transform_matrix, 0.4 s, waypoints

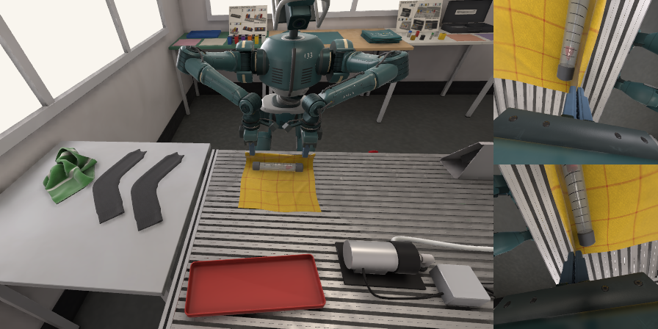R 451 -157 71, -2 0 -100, 100 -2 -2, 2. L 454 50 70, -3 0 -100, -100 1 3, 2. Base. Camera 1173 -95 646, -74 -9 -66, -9 100 -4
right matrix: 0.018 1.000 -0.024 0.451 1.000 -0.018 0.004 -0.157 0.003 -0.024 -1.000 0.071; gripper: 0.002
left matrix: -0.006 -1.000 -0.026 0.454 -1.000 0.006 0.001 0.050 -0.001 0.026 -1.000 0.070; gripper: 0.002
base: 0.000 0.000 0.000

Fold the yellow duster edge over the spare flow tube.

right matrix: 0.018 0.990 -0.141 0.499 1.000 -0.017 0.008 -0.157 0.005 -0.141 -0.990 0.061; gripper: 0.000
left matrix: -0.007 -0.989 -0.146 0.501 -1.000 0.007 0.005 0.050 -0.004 0.146 -0.989 0.060; gripper: 0.000
